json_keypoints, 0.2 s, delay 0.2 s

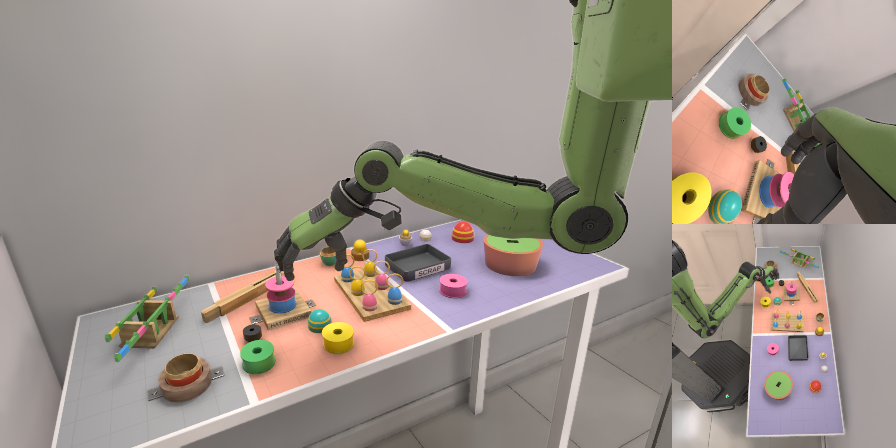R 472 -169 142, 17 -33 -93, 89 46 0, 72, tips 15 3 124, 21 90 125, 4 90 126, -12 90 122. Base. Camera 236 452 498, 27 -88 -38, -96 -27 -6
{"arm": {"points": [451.8, -129.6, 253.6, 431.6, -189.8, 142.0, 513.1, -148.0, 142.3], "thumb": [15.3, 3.3, 124.5], "index": [21.0, 90.2, 125.5], "middle": [3.8, 89.5, 125.7], "ring": [-12.3, 90.3, 121.8]}, "base": [0.0, 0.0, 0.000]}

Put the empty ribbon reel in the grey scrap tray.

{"arm": {"points": [512.6, -167.7, 263.7, 474.3, -203.9, 146.6, 563.6, -184.2, 147.0], "thumb": [15.3, 3.4, 124.5], "index": [21.1, 90.0, 125.5], "middle": [3.7, 89.4, 125.7], "ring": [-12.3, 90.0, 121.8]}}
